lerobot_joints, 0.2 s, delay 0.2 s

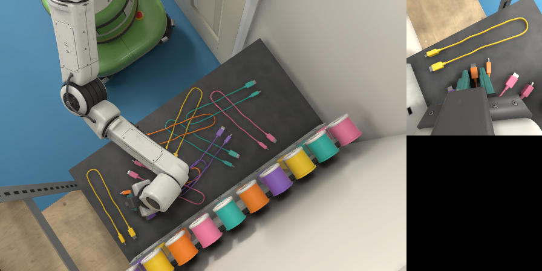R joints 52 45 -73 79 16 -110 118, 834 -277 18, -14 -49 -86, -96 27 0, 26. Torso joints 441. Base. Camera 877 -49 1124, -8 6 -100, 58 81 0
{"j1.pos": 51.7, "j2.pos": 45.4, "j3.pos": -72.9, "j4.pos": 78.6, "j5.pos": 16.5, "j6.pos": -109.8, "j7.pos": 118.3, "grip.pos": 28, "t1.pos": 440.5, "forward.pos": 0.0, "left.pos": 0.0, "turn_left.pos": 0.0}

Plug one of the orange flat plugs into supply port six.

{"j1.pos": 51.7, "j2.pos": 45.4, "j3.pos": -72.9, "j4.pos": 78.5, "j5.pos": 16.5, "j6.pos": -109.8, "j7.pos": 118.3, "grip.pos": 0, "t1.pos": 440.5, "forward.pos": 0.0, "left.pos": 0.0, "turn_left.pos": 0.0}
